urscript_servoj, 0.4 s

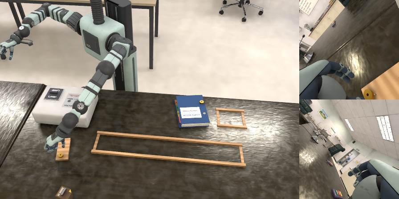R joints 157 92 28 124 21 22 -83, 537 -327 189, 62 11 -78, 77 15 62, 45, tips 13 0 105, 13 78 106, 5 37 62, -8 34 55. L joints 110 32 20 43 -2 -45 -57, 676 371 80, 0 0 -100, -86 50 0, 41, tips 13 -12 105, 20 -66 105, 5 -66 105, -8 -34 55. Torso joints 592. Base. Camera 949 1213 1170, -53 -47 -71, -67 74 0
servoj([2.7363, 1.6027, 0.4869, 2.1678, 0.3597, 0.3826, -1.4520]) # right
rq_move(114) # right
set_thumb([0.013, 0.000, 0.105]) # right
set_index([0.013, 0.078, 0.106]) # right
set_middle([0.005, 0.037, 0.062]) # right
set_ring([-0.008, 0.034, 0.055]) # right
servoj([1.9206, 0.5565, 0.3480, 0.7527, -0.0406, -0.7931, -1.0026]) # left
rq_move(125) # left
set_thumb([0.013, -0.012, 0.105]) # left
set_index([0.020, -0.066, 0.105]) # left
set_middle([0.005, -0.066, 0.105]) # left
set_ring([-0.008, -0.034, 0.055]) # left
set_torso([0.592])
set_base([0.000, 0.000, 0.0000])

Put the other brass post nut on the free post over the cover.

servoj([2.7367, 1.6035, 0.4876, 2.1682, 0.3615, 0.3827, -1.4523]) # right
set_index([0.012, 0.078, 0.106]) # right
servoj([1.8688, 0.5695, 0.3643, 0.7323, -0.0660, -0.7713, -1.0063]) # left
rq_move(123) # left
set_base([0.000, 0.000, -0.0001])
